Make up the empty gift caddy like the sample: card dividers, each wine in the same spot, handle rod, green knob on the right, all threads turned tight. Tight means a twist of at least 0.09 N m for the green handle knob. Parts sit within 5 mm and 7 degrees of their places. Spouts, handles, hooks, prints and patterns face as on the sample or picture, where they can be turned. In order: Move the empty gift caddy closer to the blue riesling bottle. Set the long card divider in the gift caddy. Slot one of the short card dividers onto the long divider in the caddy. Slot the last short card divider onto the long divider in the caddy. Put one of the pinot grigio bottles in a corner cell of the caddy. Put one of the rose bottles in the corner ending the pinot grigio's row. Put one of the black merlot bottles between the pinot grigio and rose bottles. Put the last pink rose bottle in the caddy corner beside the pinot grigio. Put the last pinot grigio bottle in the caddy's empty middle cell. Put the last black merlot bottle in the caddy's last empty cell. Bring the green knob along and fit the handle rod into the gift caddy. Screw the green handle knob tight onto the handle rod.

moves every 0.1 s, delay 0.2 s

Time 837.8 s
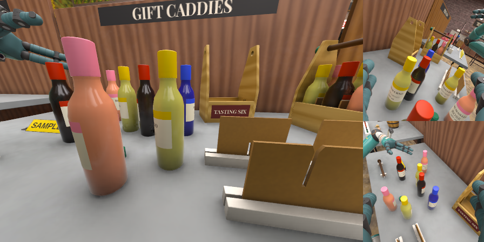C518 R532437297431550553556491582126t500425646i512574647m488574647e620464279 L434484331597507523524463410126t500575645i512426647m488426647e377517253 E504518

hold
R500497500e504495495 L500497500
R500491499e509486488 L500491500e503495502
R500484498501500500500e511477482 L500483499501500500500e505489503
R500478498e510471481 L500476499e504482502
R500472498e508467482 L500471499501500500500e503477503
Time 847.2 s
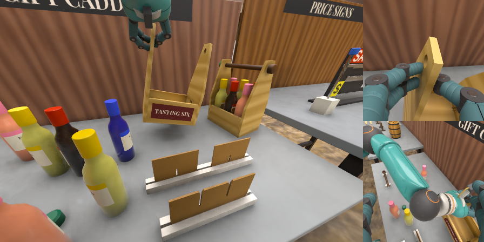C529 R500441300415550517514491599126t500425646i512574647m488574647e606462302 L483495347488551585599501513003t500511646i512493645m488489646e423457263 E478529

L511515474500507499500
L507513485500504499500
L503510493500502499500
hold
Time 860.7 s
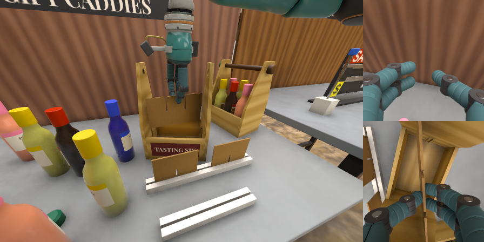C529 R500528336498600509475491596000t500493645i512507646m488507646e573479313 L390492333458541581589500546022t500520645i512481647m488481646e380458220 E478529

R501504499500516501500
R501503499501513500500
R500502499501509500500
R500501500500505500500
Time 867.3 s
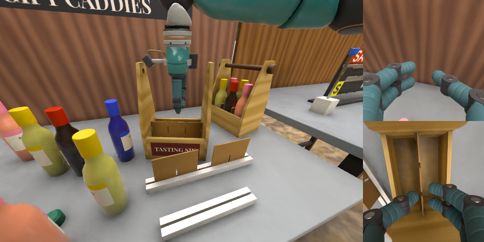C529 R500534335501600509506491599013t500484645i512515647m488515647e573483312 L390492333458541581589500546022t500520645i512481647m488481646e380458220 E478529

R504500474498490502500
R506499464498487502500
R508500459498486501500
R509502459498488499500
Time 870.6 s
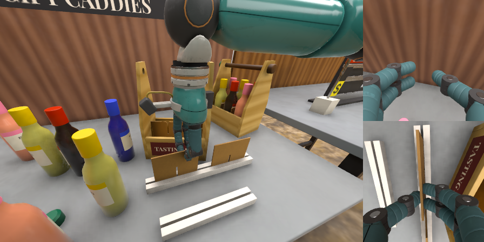C529 R505546304500600500471500596000t500491645i512505646m488505646e580491310 L390491333458541581589500546022t500520645i512481647m488481646e380457220 E478529

R498453508500490500500
R496453513501484500500
R495455517503479501500
R495456519511475505500
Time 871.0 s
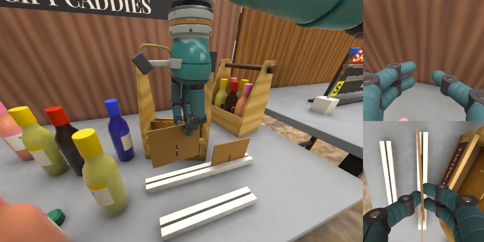C529 R505528307500600501461499592000t500491645i512505646m488505646e578480312 L390491333458541581589500546022t500520645i512481647m488481646e380457220 E478529

R495457519519473509500
R495462520520473508500
R494469522516473504500
R492480525508473497500
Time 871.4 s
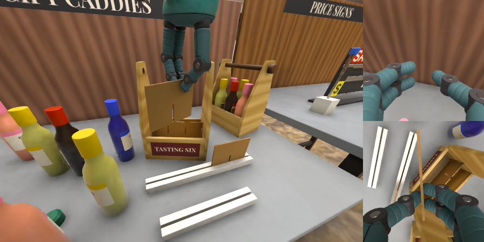C529 R502509315488598518430479568000t500491645i512505646m488505646e582470312 L390491333458541581589500546022t500520645i512481647m488481646e380457220 E478529

R492491527500473490500
R491503527495473487500
R492512525492473487500
R493519523491473488500
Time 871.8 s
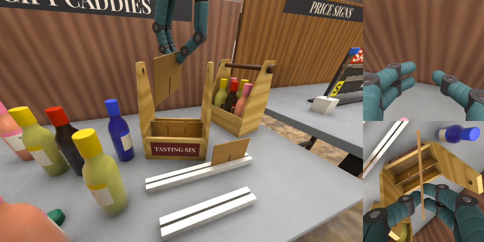C529 R499501326487597520408481533000t500491645i512505646m488505646e577467313 L390491333458541581589500546022t500520645i512481647m488481646e380457220 E478529

R493521521492473491500
R494523519494473494500
R495523518497474496500
R496523515499478498500
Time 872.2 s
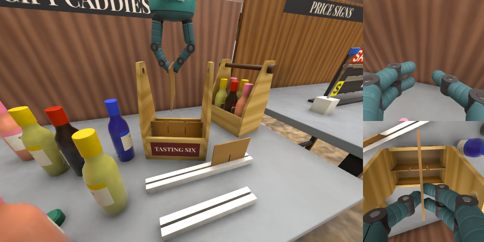C529 R496510336498600503400498494000t500491645i512505646m488505646e566470314 L390491333458541581589500546022t500520645i512481647m488481646e380457220 E478529

R496521511500484500500
R498517507500490500500
R500512503
R499506500501499500500
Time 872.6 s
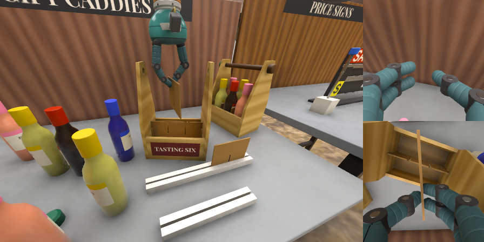C529 R495519342500600500406500466000t500491645i512505646m488505646e563474314 L390491333458541581589500546022t500520645i512481647m488481646e380457220 E478529

R499502500
R500500500
hold
hold
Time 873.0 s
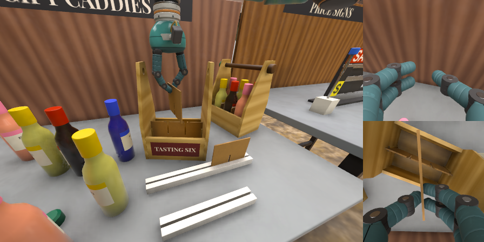C529 R495522342500600501407501463000t500491645i512505646m488505646e563475314 L390491333458541581589500546022t500520645i512481647m488481646e380457220 E478529

R500500500500502501500
R499501499501505501500e502497500
R498502498502509501500
R497502498502512502500
R497504498502515503500
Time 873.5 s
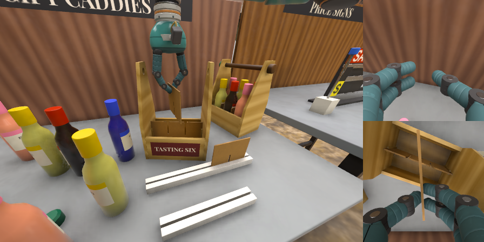C529 R494522342499600502405500468000t500491645i512505646m488505646e564474314 L390491333458541581589500546022t500520645i512481647m488481646e380457220 E478529

R497503498503516503500
R497503497503516502500
R497504497502515502500
R498505498502511502500
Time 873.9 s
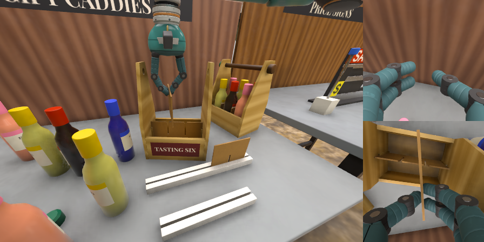C529 R493524341497600507400497491000t500491645i512505646m488505646e565476314 L390492333458541581589500546022t500520645i512481647m488481646e380458220 E478529

R499505499501506501500
R500505500500503500500
R500505500500501500500
R500505500
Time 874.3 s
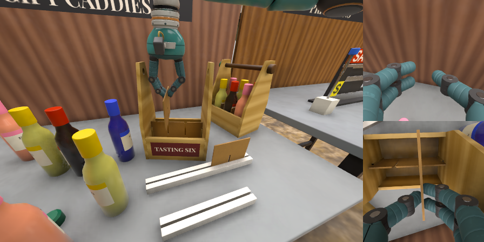C529 R492526340496599509400495505000t500491645i512505646m488505646e565477313 L390491333458541581589500546022t500520645i512481647m488481646e380458220 E478529

R500505500
R500506499
R500506500
R500505500
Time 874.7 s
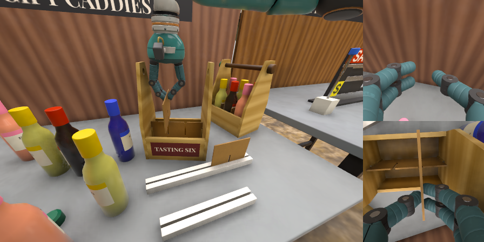C529 R492528340496599510400495505000t500491645i512505646m488505646e566479313 L390491333458541581589500546022t500520645i512481647m488481646e380457220 E478529

R500505500
R500506498
R500506498
R500506498
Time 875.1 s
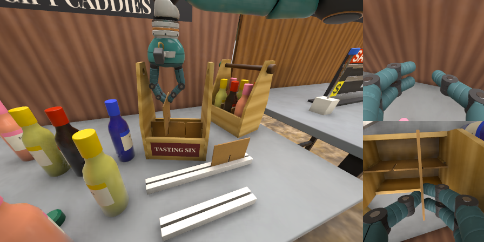C529 R492530340496599510400495505000t500491645i512505646m488505646e566480313 L390491333458541581589500546022t500520645i512481647m488481646e380458220 E478529

R500506498499500500500i500484491
R500506500497500500500
R500506502495500500500
R500506503495500500500
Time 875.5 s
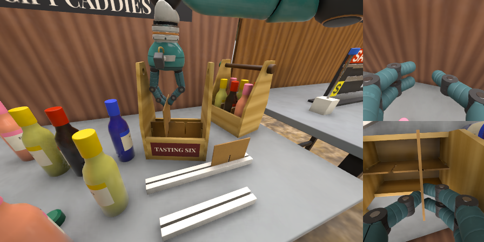C529 R492532340496600508400495506000t500491645i512505646m488505646e566481313 L390492333458541581589500546022t500520645i512481647m488481646e380458220 E478529

R500505503496500501500
R500505503497500501500
R500505503497500500500
R500504503
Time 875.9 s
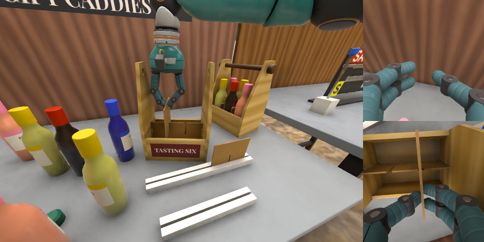C529 R492534341495600502400495506000t500491645i512505646m488506646e564482313 L390492333458541581589500546022t500520645i512481647m488481646e380458220 E478529

R500503502499500500500
hold
hold
R500504500
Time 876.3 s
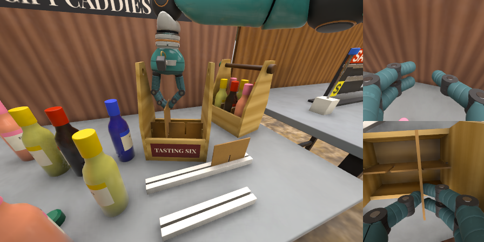C529 R492535342495600500400495506000t500491645i512505646m488506646e564482313 L390491333458541581589500546022t500520645i512481647m488481646e380458220 E478529

R500506499
R500511498
R499515498
R499516498
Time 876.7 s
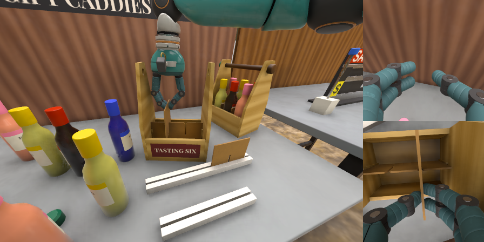C529 R492536342495600500400495506000t500491645i512505646m488506646e564484313 L390491333458541581589500546022t500520645i512481647m488481646e380458220 E478529

R500516499i500485493m500484492
R500517499
R500517499
R501516499
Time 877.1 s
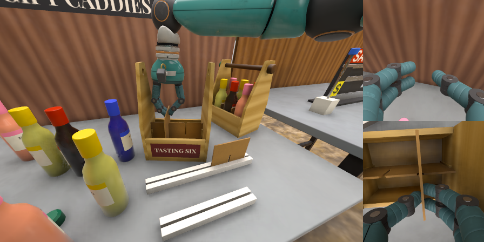C529 R492543341495600500400495506000t500491645i512505646m488506646e563487312 L390491333458541581589500546022t500520645i512481647m488481646e380458220 E478529

R501514499
R500511500
R500509500
R500507500
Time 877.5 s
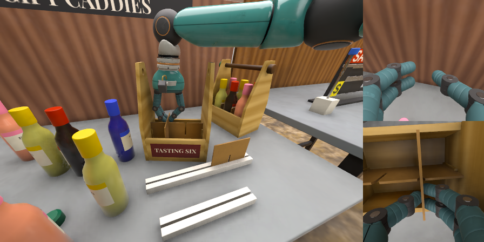C529 R492548341495600500400495506000t500491645i512505646m488506646e563489312 L390491333458541581589500546022t500520645i512481647m488481646e380458220 E478529

hold
hold
hold
R500500500
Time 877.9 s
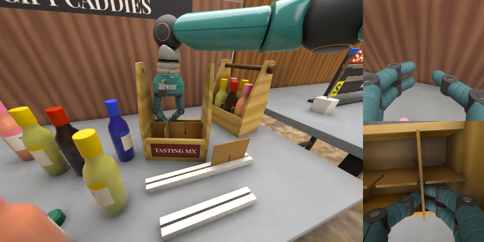C529 R492549341495600500400495506000t500491644i512505646m488505646e563490311 L390491333458541581589500546022t500520645i512481647m488481646e380458220 E478529

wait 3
Rt500511495i500490496m500490495
Rt500502499i500498499m500498499
Rt500499500i500501500m500501500
Rt500498500i500502500m500502500
Rt500497500i500503500m500503500
